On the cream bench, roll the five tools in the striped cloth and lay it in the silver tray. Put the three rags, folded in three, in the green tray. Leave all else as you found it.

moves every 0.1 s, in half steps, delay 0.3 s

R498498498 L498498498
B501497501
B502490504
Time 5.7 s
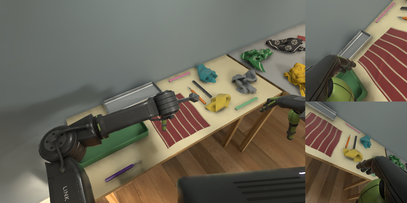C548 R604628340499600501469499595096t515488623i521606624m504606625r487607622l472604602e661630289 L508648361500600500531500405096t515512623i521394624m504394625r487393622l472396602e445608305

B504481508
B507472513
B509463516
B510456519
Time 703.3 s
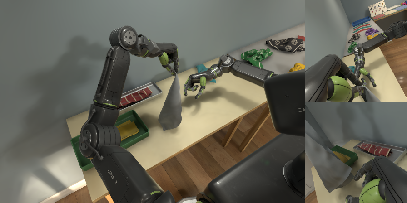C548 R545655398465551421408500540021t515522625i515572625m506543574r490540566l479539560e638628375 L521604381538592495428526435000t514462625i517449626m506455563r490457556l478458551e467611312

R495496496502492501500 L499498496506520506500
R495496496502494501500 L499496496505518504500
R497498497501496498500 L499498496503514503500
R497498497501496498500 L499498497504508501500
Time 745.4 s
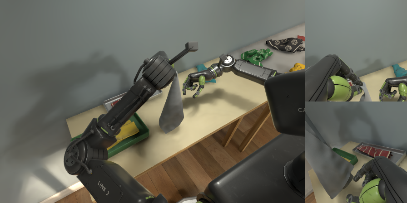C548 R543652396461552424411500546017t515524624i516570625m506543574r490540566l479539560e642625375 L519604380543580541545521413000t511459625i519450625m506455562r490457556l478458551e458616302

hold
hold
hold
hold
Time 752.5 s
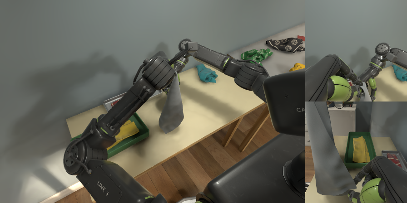C548 R523652396516582445404500473003t515534624i516559626m506543574r490540566l479539560e594615383 L519604380543580541545521413000t511459625i519450625m506455562r490457556l478458551e458616302

Rt500504500i501495500
Rt500504500i501494499
Rt500505500i501494499
Rt500507499i501494498
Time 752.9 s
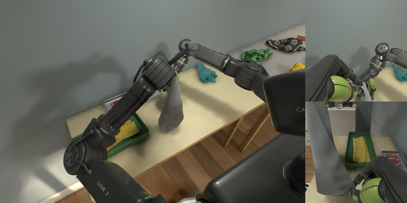C548 R523652396516582445404500473000t515538624i517554626m506543574r490540566l479539560e594615383 L519604380543580541545521413000t511459625i519450625m506455562r490457556l478458551e458616302

Rt500508499
Rt500506498m500500499
Rt500510496i501489496m500500497r500500497l500500498
Rt501512495i502486495l501500497
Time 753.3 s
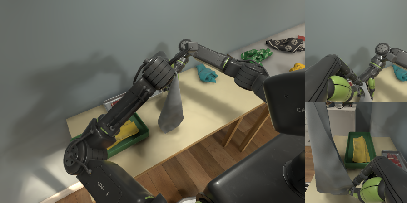C548 R523652396516582445404500473000t515540625i517553626m506543574r490540566l479539560e594615383 L519604380543580541545521413000t511459625i519450625m506455562r490457556l478458551e458616302

Rm500500497r500500497
Rm500500497r500500497l501501497
Rm500500497r500500497
Rm500500497r500500497l500500498
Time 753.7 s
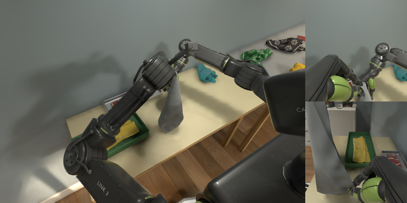C548 R523652396516582445404500473000t515540625i517552626m506543572r490540563l479539557e594615383 L519604380543580541545521413000t511459625i519450625m506455562r490457556l478458551e458616302

Rm500500497r500500497l500500498
Rm500500497l500500498
Rm500500497r500501497l500501498
Rm500500497l500501498
Rm500501498
Rr499501499l500501499
Rm500501499
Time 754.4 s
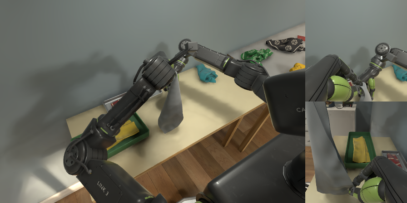C548 R523652396516582445404500473000t516540625i517552626m506543565r490541558l479540553e594615383 L519604380543580541545521413000t511459625i519450625m506455562r490457556l478458551e458616302

R503496497500502500500m500501499r499502499
R505494497500504500500
R506494500500508500500
R510492501499512502500
R512490502499514502500
R514488502499516502500
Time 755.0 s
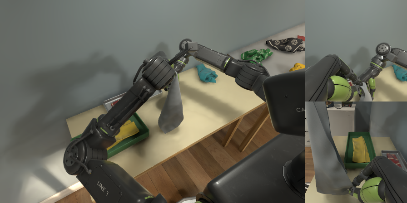C548 R523652396515582445403500474000t516540625i517552626m506545563r490543556l478541551e595615383 L519604380543580541545521413000t511459625i519450625m506455562r490457556l478458551e458616302

R513488504499516502500
R513488504499516502500
R512488502499518502500
R512488502497518501500
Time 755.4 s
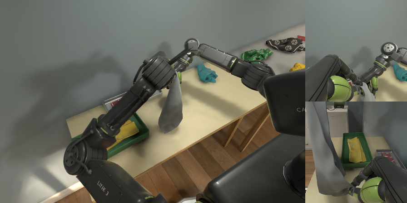C548 R525651397508582443401499484000t516540625i517552626m506545563r490543556l478542551e603616384 L519604380543580541545521413000t511459625i519450625m506455562r490457556l478458551e458616302

R514488502497516501500
R514488502499516502500
R512488502499518502500
R512488502499518502500
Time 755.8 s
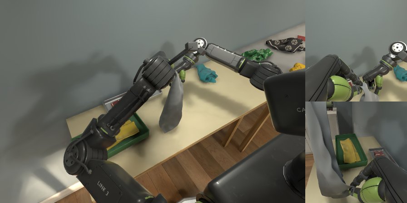C548 R527648398500582442400497497000t516540625i517552626m506545563r490543556l478542551e611618384 L519604380543580541545521413000t511459625i519450625m506455562r490457556l478458551e458616302

R512488502499516502500
R512488502499516502500e532492498
R510488501499514502500
R509490499500512500500
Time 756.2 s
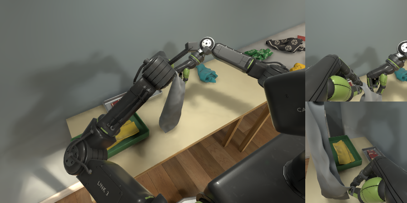C548 R530646399491581442401496510000t516540625i517551626m506545563r490543556l478541551e619618383 L519604380543580541545521413000t511459625i519450625m506455562r490457556l478458551e458616302

R506492500500508500500
R504494499500506500500
hold
hold
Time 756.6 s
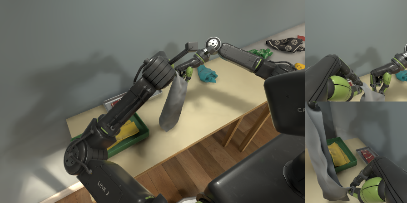C548 R532644400484581443402495520000t516540625i517552626m506545563r490543556l478541551e626617383 L519604380543580541545521413000t511459625i519450625m506455562r490457556l478458551e458616302

hold
hold
hold
hold
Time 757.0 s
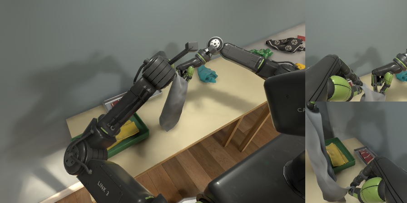C548 R533644400482581444403495523000t516540625i517552626m506545563r490543556l478541551e627617382 L519604380543580541545521413000t511459625i519450625m506455562r490457556l478458551e458616302

R501494498500504500500 L495498496
R501492498502508501500 L491498495500498500500
R501488496504512501500 L488500492499498502500
R501486496503516503500 L484500491501498504500
R501482496503518503500 L478502491500496506500
R502480494504522501500 L474504490498496506500
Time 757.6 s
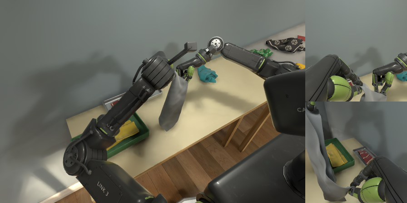C548 R533643400481581444403495525000t516540625i517552626m506545563r490543556l478541551e628616382 L518604380543580541545521413000t511459625i519450625m506455562r490457556l478458551e458616302

R502478494506524502500 L472504489498496506500
R500478494506522502500 L470502488499496504500
R499476496506522502500 L470502488499496504500e483494480
R499476496506524500500 L468504488498496506500
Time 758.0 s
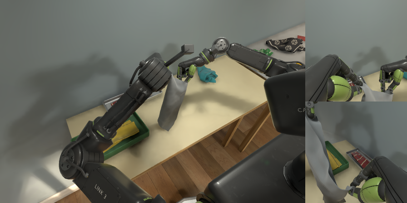C548 R533640400472582450408492539000t516540625i517552626m506545563r490543556l478541551e635615381 L513605378538582542546522414000t511459625i519450625m506455562r490457556l478458551e456616299

R499476496508524500500 L468504488498494506500
R501474496508522500500 L468504488496494505500
R501474496507522498500 L468504488496496505500
R500474494507522498500 L466504487498496506500
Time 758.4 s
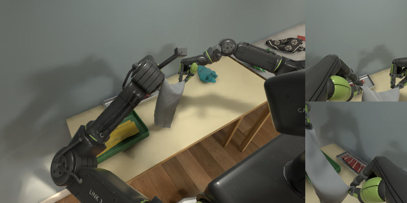C548 R533635400463583460416489554000t516540625i517552626m506545563r490543556l478542551e641612379 L507606376534584542548523415000t511459625i519450625m506455562r490457556l478458551e452615295

R496474492507522498500 L466506487498494506500
R496474492507522498500 L466506487498494506500
R492472491508522496500 L466506487498496506500
R487470489509522497500 L464504487498494506500
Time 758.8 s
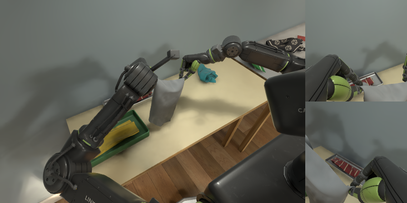C548 R532630400457586471426485566000t516540625i517552626m506545563r490543556l478541551e644608378 L500608374529586541550523417000t511459625i519450625m506455562r490457556l478458551e450615291

R481468486509522497500 L462506488496494505500
R478468483509522497500 L460506487496494505500
R476468482510522495500 L461506485499494504500
R474468481510520495500 L462506486499494504500
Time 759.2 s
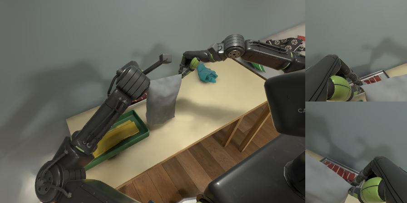C548 R531624399455588484438482576000t516540625i517552626m506545563r490543556l478541551e642605379 L492609372523588541553524419000t511459625i519450625m506455562r490457556l478458551e447615286

R476470482508518496500e455474515 L466506487496494505500
R480474483508516496500e458474512 L471504491
R487480489506512495500e463484509 L479502493499498504500
R490486493503508497500 L485500493499498502500
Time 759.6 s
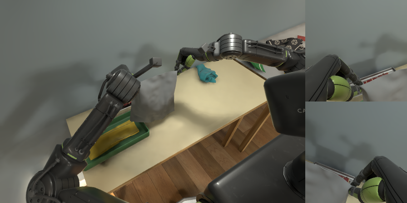C548 R526618397456589496449479583000t516540625i517552626m506545563r490543556l478541551e633602383 L484611369519589540555524420000t511459625i519450625m506455562r490457556l478458551e445615281

R495492494
L499498497500498500500
hold
hold
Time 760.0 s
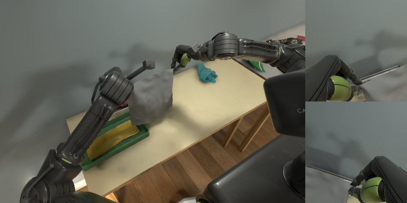C548 R522613394458591504458476587000t516540625i517552626m506545563r490543556l478541551e625598385 L478612368516591539557524421000t511459625i519450625m506455562r490457556l478458551e443615278

hold
hold
R503500499 L503498499
R502500501
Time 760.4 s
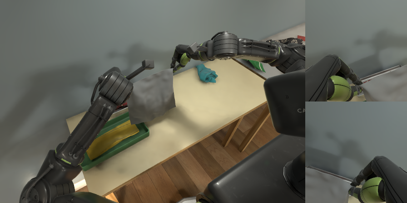C548 R522613394458591505458476588000t516540625i517552626m506545563r490543556l478541551e625598385 L477612368515591539557524422000t511459625i519450625m506455562r490457556l478458551e443615277

hold
hold
hold
hold
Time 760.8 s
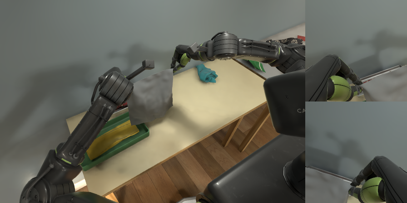C548 R522613394458591505458476588000t516540625i517552626m506545563r490543556l478541551e625598385 L477612368515591539557524422000t511459625i519450625m506455562r490457556l478458551e443615278

hold
hold
hold
hold
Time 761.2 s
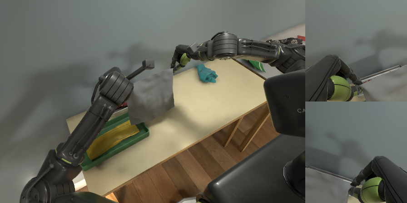C548 R522613394458591505458476588000t516540625i517552626m506545563r490543556l478541551e625598385 L477612368515591539557524422000t511459625i519450625m506455562r490457556l478458551e443615278

hold
hold
hold
hold
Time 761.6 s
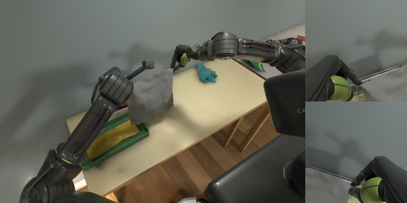C548 R522613394458591505458476588000t516540625i517552626m506545563r490543556l478542551e625598385 L477612368515591539557524422000t511459625i519450625m506455562r490457556l478458551e443615278

hold
hold
hold
hold
hold
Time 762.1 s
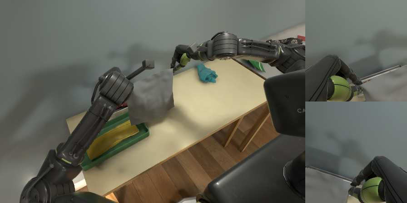C548 R522613394458591505458476588000t516540625i517552626m506545563r490543556l478541551e625598385 L477612368515591539557524422000t511459625i519450625m506455562r490457556l478458551e443615278

hold
hold
hold
hold
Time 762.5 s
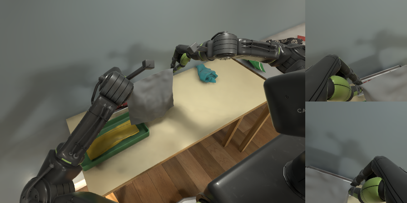C548 R522613394458591505458476588000t516540625i517552626m506545563r490543556l478541551e625598385 L477612368515591539557524422000t511459625i519450625m506455562r490457556l478458551e443615278

R495498496 L497496495
R487498494 L490496493
R480498491 L480498490
R474496490502498501500 L474498488499498502500
R466496487 L467496485499496502500
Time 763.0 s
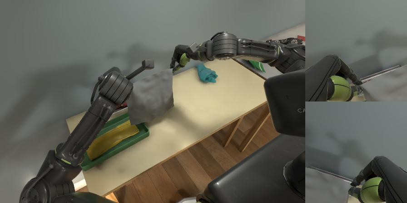C548 R521613394458591505458476588000t516540625i517552626m506545563r490543556l478541551e624598385 L477612367515591539557524422000t511459625i519450625m506455562r490457556l478458551e443615277

R460498487501498498500 L464496482
R456498486501496498500 L462496482500498500500e489496463
R456496486 L459496483e490492465
R458496487502498501500 L459496485499498502500
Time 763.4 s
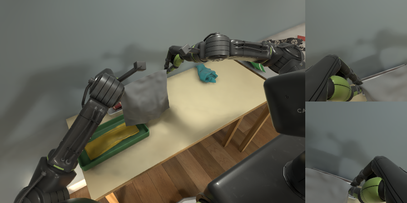C548 R514613392458591505457476587000t516540625i517552626m506545563r490543556l478541551e618598386 L470612365514591539559524423000t511459625i519450625m506455562r490457556l478458551e442615273

R461498485 L461498484
R460498487 L461496484499498502500
R460498487500500500500 L461498485
R458498487e454490494 L460498487
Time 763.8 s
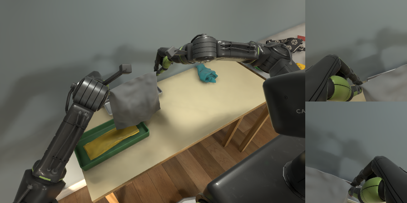C548 R504613389459591505455475586000t516540625i517552626m506545563r490543556l478541551e608597386 L461612361513591539559525423000t511459625i519450625m506455562r490457556l478458551e440614265

R458498487503498499500 L461498485
R458496487 L459496485499500502500
R460498487 L458498487
R460498487 L460498487499498502500
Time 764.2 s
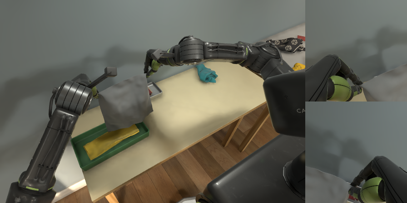C548 R494613387460591505455475586000t516540625i517552626m506545563r490543556l478542551e598596385 L452612358512591539560525424000t511459625i519450625m506455562r490457556l478458551e439613259

R460498487501502498500 L460498487499498502500
R458498487 L459498489499500502500
R458498487503500499500 L457498489499500504500
R459500489e459490483 L461498490
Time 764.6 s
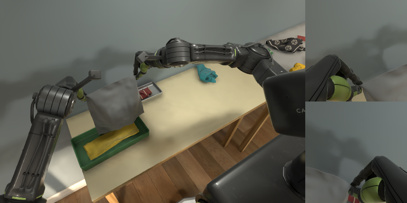C548 R485613384460592505454475585000t516540625i517552626m506545563r490543556l478541551e588595383 L442612355511592538560525424000t511459625i519450625m506455562r490457556l478458551e438612253

R461500490 L461500490499500502500
R461508490501500498500 L461506490499500504500
R463514492503500497500 L463514492
R477520495 L477520495499500504500
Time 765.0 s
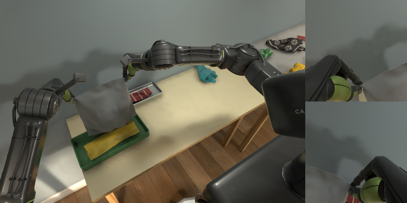C548 R475614381462592507454475585000t516540625i517552626m506545563r490543556l478542551e579593380 L432612353509592538559525424000t511459625i519450625m506455562r490457556l478458551e438612250

R493520496503500499500 L493520496497500503500
R503518499 L504518499
R504514499501500498500 L506514500499500502500
R504508499
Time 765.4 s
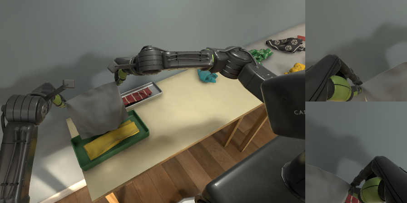C548 R468617380464593508453475585000t516540625i517552626m506545563r490543556l478541551e571594376 L425616352507593536559525423000t511459625i519450625m506455562r490457556l478458551e438612247

hold
L503498499
hold
hold
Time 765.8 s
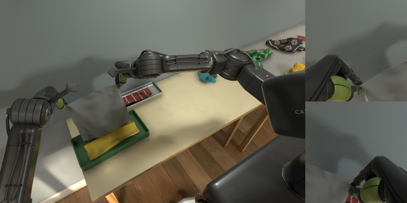C548 R468620380465593508453475584000t516540625i517552626m506545563r490543556l478541551e571595376 L425619352507593536558525423000t511459625i519450625m506455562r490457556l478458551e438613246

L504496499
R504496499 L506496500
R506496500 L506494500
hold
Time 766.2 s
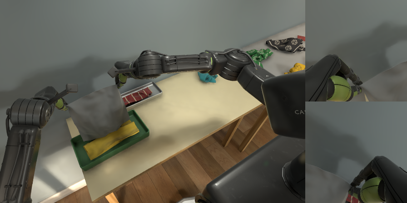C548 R468620380465593508453475584000t516540625i517552626m506545563r490543556l478541551e571595376 L425619352507593536559525423000t511459625i519450625m506455562r490457556l478458551e438613246

hold
hold
hold
R503500499 L503502499
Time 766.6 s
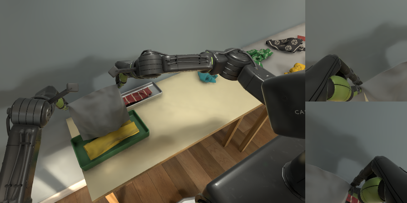C548 R468620380465593508453475584000t516540625i517552626m506545563r490543556l478541551e571595376 L426619352507593536559525423000t511459625i519450625m506455562r490457556l478458551e438613246

R503504499 L503506499
R505510497 L503510497e500496494
R506512494 L506512495498500499500
R509514490498500499500 L507514490
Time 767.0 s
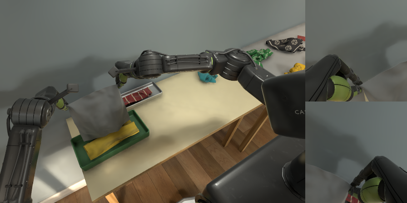C548 R468621380465593508453475584000t516540625i517552626m506545563r490543556l478541551e571596376 L426620352507593536559525423000t511459625i519450625m506455562r490457556l478458551e438613246

R511518487 L511518485498500499500
R511518485496500499500 L512516483496500499500
R512516483495498496500 L512516483495502496500
R514516483 L512516483495502496500
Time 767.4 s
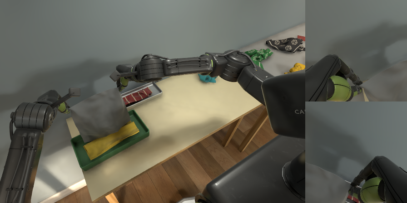C548 R469623379465593508453475584000t516540625i517552626m506545563r490543556l478541551e571597376 L426623351507593535558524423000t511459625i519450625m506455562r490457556l478458551e439613244

R514516483496498499500 L512516483497502497500
R512516483494498498500e500504500 L514516483497502497500
R511516485495500496500 L511516485494502498500
R511518485497498497500 L511516485494502498500
